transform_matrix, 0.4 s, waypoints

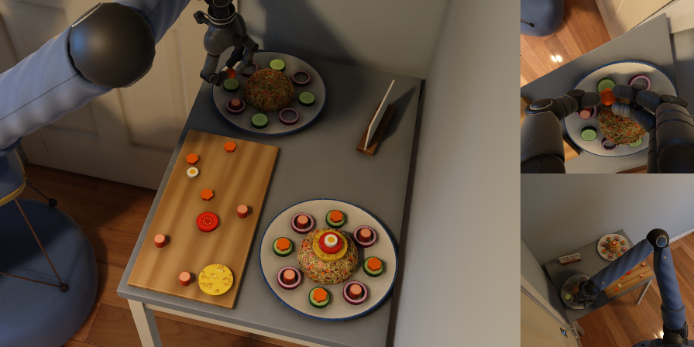R 672 -315 54, 10 2 -99, 97 20 10, 16, tips 0 -21 158, 15 17 160, -15 18 160. Base. Camera 55 -1270 1181, 36 48 -80, 81 -58 2
matrix: -0.204 0.974 0.100 0.672 0.979 0.203 0.018 -0.315 -0.003 0.102 -0.995 0.054; gripper: 0.016; thumb: 0.000 -0.021 0.158; index: 0.015 0.017 0.160; middle: -0.015 0.018 0.160
base: 0.000 0.000 0.000

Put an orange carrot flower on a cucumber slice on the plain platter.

matrix: -0.202 0.974 0.108 0.673 0.979 0.201 0.020 -0.315 -0.002 0.110 -0.994 0.046; gripper: 0.013; thumb: 0.000 -0.020 0.158; index: 0.015 0.015 0.159; middle: -0.015 0.017 0.159
